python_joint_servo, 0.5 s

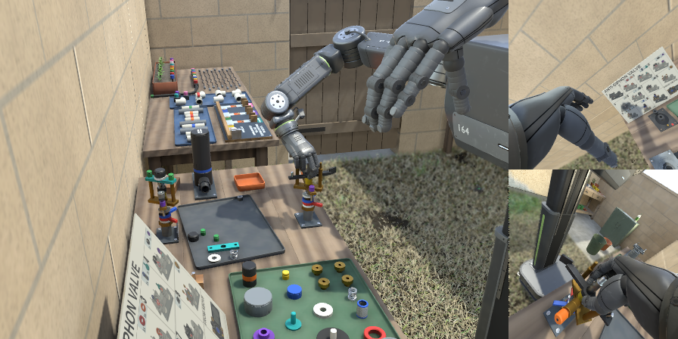R joints 105 77 -130 98 131 -74 -99, 355 -357 1000, -15 -1 -99, -26 97 3, 17, tips 13 26 104, 20 56 105, 5 55 105, -9 36 47, -18 35 43. L joints 152 52 -130 84 108 -73 24, 542 339 1389, 0 0 -100, -100 0 0, 81, tips 13 10 103, 18 -89 104, 3 -90 105, -11 -90 102, -24 -88 86. Torso joints 836. Base. Camera 814 705 1522, -25 -88 -40, -96 29 -3
right.servo_j([1.826, 1.352, -2.276, 1.709, 2.285, -1.287, -1.722])
right.gripper.move(0.017)
right.move_thumb(0.013, 0.026, 0.104)
right.move_index(0.020, 0.056, 0.105)
right.move_middle(0.005, 0.055, 0.105)
right.move_ring(-0.009, 0.036, 0.047)
right.move_little(-0.018, 0.035, 0.043)
left.servo_j([2.659, 0.916, -2.272, 1.473, 1.880, -1.270, 0.416])
left.gripper.move(0.081)
left.move_thumb(0.013, 0.010, 0.103)
left.move_index(0.018, -0.089, 0.104)
left.move_middle(0.003, -0.090, 0.105)
left.move_ring(-0.011, -0.090, 0.102)
left.move_little(-0.024, -0.088, 0.086)
torso.move(0.836)
base.move(0.000, 0.000, 0.000)

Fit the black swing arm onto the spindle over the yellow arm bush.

right.servo_j([1.825, 1.352, -2.276, 1.709, 2.285, -1.286, -1.723])
right.gripper.move(0.023)
right.move_thumb(0.013, 0.022, 0.104)
right.move_index(0.021, 0.060, 0.105)
right.move_middle(0.005, 0.059, 0.105)
